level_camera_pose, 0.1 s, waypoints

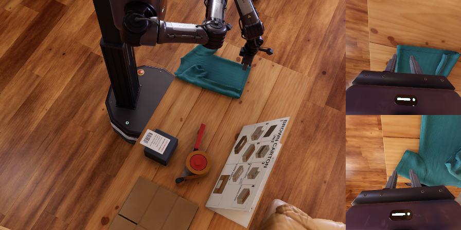R 188 1575 1157, 0 100 0, -34 0 -94, 34. L 366 1582 1009, 0 100 0, -34 0 -94, 36. Base. Camera 1624, 0 91 42, 100 0 0
R547894539500600500466500406034 L591895502500600500466500406036 B500500500

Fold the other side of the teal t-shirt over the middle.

R547899539500600500467500405034 L592900503500600500468500405036
